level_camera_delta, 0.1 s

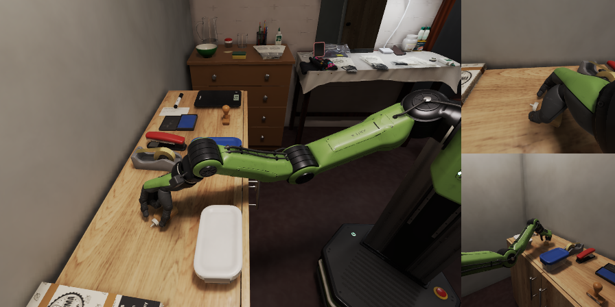R -207 496 354, -23 89 -39, -86 0 51, 25, tips 15 18 125, 15 74 125, 6 43 74, -10 40 66. Camera 1327, -2 64 77, 100 3 0

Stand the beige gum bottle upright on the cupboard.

R501513500500501500499t500500500i500500500m499500500r500500500
